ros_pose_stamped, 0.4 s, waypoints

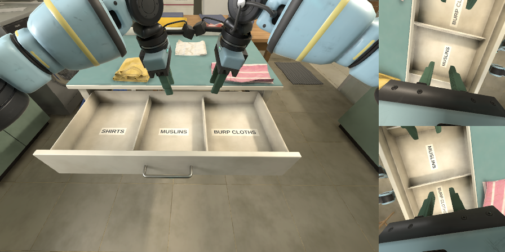R 642 -76 888, 11 21 -97, 99 0 11, 36. L 641 61 884, 11 -17 -98, -99 1 -11, 37. Base. Head 0 48. Camera 239 0 1149, 67 0 -74, 0 -100 0
right_pose: {position: {x: 0.6420, y: -0.0761, z: 0.8880}, orientation: {x: -0.699, y: -0.705, z: -0.112, w: 0.037}}
right_gripper: {position: 0.0361}
left_pose: {position: {x: 0.6411, y: 0.0605, z: 0.8842}, orientation: {x: 0.697, y: -0.710, z: 0.100, w: 0.020}}
left_gripper: {position: 0.0367}
base: {forward: 0.0000, left: 0.0000, turn_left: 0.000}
head: {pan: 0.001, tilt: 0.839}

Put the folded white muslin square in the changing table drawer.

right_pose: {position: {x: 0.6422, y: -0.0763, z: 0.8880}, orientation: {x: -0.699, y: -0.705, z: -0.113, w: 0.037}}
left_pose: {position: {x: 0.6411, y: 0.0606, z: 0.8841}, orientation: {x: 0.697, y: -0.710, z: 0.100, w: 0.020}}
base: {forward: 0.0253, left: -0.0005, turn_left: 0.000}
